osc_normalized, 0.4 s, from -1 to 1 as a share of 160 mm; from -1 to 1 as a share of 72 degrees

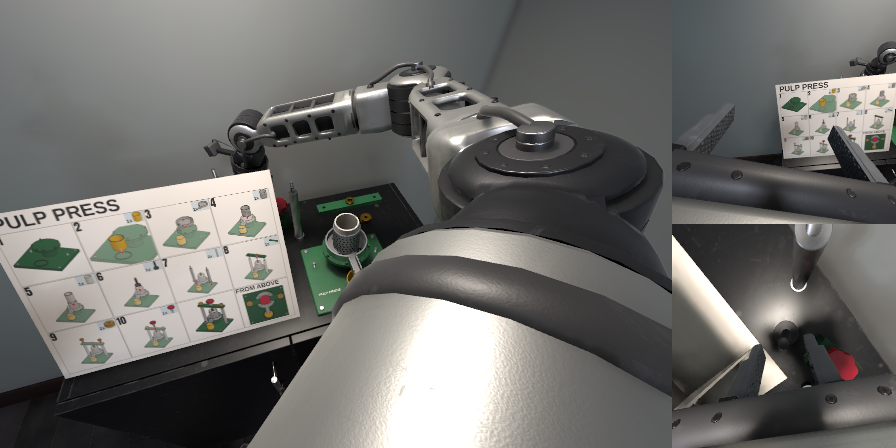R 506 -347 99, 22 10 -97, 41 -91 0, 46. L 425 150 423, 69 -61 -39, -72 -63 -30, 110. Base. Head -57 47. Camera 83 -67 551, 37 -57 -73, -84 -54 0

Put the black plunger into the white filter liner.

[0.022, 0.006, -0.097, 0.000, 0.000, 0.000, 0.16, 0.000, 0.000, 0.000, 0.000, 0.000, 0.000, -1.00, 0.000, 0.000, 0.000, 0.000, 0.000]
